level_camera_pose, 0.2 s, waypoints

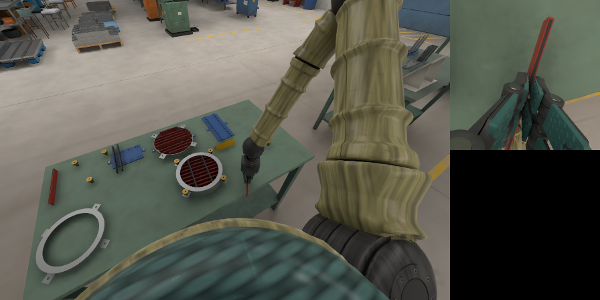R 113 723 441, 0 100 0, 100 0 -10, 5. Base. Camera 775, 0 76 65, 100 0 0
R528681360500600500600500490005 B500500500

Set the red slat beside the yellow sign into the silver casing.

R518666372501600500599499489000
